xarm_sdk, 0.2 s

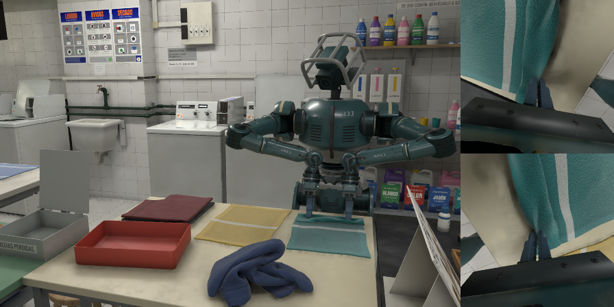R 353 -58 842, 29 -1 -96, 96 0 29, 6. L 348 84 842, 29 1 -96, -96 -1 -29, 4. Base. Camera 1801 116 1397, -93 -31 -22, -31 95 -2
right.set_servo_cartesian([353.4, -57.7, 841.7, 163.0, 0.8, 89.8])
right.set_gripper_position(47)
left.set_servo_cartesian([348.2, 83.8, 841.8, -162.9, 0.4, -89.3])
left.set_gripper_position(33)
base.move(0.0, 0.0, 0.0)

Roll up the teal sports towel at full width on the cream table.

right.set_servo_cartesian([354.5, -57.7, 846.2, 166.9, 0.6, 89.3])
right.set_gripper_position(51)
left.set_servo_cartesian([350.1, 84.0, 847.0, -166.8, 0.3, -89.3])
left.set_gripper_position(16)
base.move(-0.2, 0.0, 0.0)
